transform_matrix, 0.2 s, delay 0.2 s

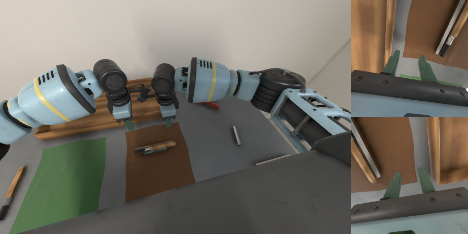R 498 -69 48, 0 1 -100, 100 -1 0, 38. L 501 76 79, -1 0 -100, -100 1 1, 43. Base. Head -14 52. Camera 160 -19 499, 60 -15 -78, -25 -97 0
right matrix: 0.007 1.000 0.000 0.498 1.000 -0.007 0.006 -0.069 0.006 0.000 -1.000 0.048; gripper: 0.038
left matrix: -0.012 -1.000 -0.008 0.501 -1.000 0.012 0.004 0.076 -0.004 0.008 -1.000 0.079; gripper: 0.043
base: 0.000 0.000 0.000
head: -0.250 0.901

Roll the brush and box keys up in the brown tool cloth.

right matrix: 0.007 1.000 -0.005 0.494 1.000 -0.007 0.007 -0.069 0.007 -0.005 -1.000 0.037
left matrix: -0.013 -1.000 -0.002 0.498 -1.000 0.013 0.003 0.069 -0.003 0.002 -1.000 0.044; gripper: 0.038
